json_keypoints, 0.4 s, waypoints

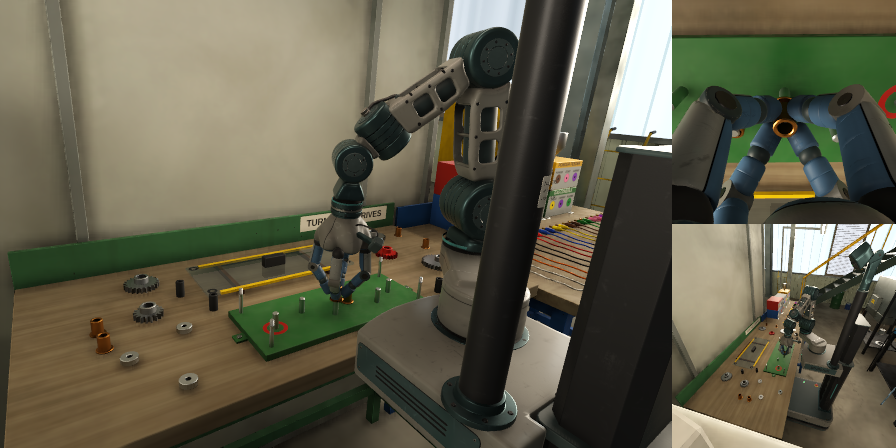R 315 111 74, 7 0 -100, 71 71 5, 14, tips 0 -16 157, 17 0 157, 0 17 157, -15 0 157. Base. Camera -291 566 443, 77 -56 -30, -57 -82 6
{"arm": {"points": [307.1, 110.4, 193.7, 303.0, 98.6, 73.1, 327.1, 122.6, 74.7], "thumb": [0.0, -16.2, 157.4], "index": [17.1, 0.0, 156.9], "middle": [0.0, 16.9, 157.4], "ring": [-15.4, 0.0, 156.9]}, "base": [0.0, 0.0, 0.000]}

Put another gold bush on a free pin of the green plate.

{"arm": {"points": [307.1, 110.1, 163.0, 308.1, 103.9, 42.7, 322.1, 118.1, 43.8], "thumb": [0.0, -5.0, 152.2], "index": [0.1, 1.0, 147.9], "middle": [0.0, -1.8, 147.6], "ring": [1.4, 1.0, 147.1]}, "base": [0.3, 0.0, 0.000]}
